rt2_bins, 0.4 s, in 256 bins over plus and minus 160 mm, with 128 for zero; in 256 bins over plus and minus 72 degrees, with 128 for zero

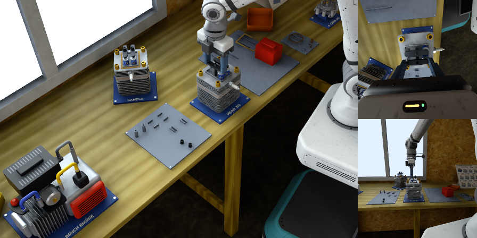R 475 175 173, 0 0 -100, -98 20 0, 59. Base. Camera -150 1203 1247, 41 -53 -74, -83 -56 -6

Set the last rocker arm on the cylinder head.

0 128 128 128 128 128 128 83 128 128 128
